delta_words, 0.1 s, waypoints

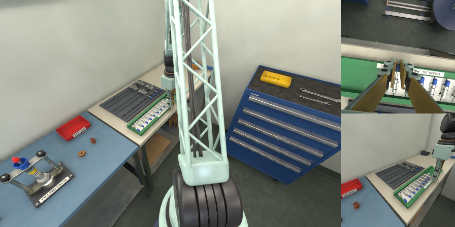R 5 683 801, 0 100 1, -57 0 -82, 10. Camera 726, 0 70 72, 100 0 0

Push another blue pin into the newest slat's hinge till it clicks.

R left 1 away 1 tipaway 0 close 10
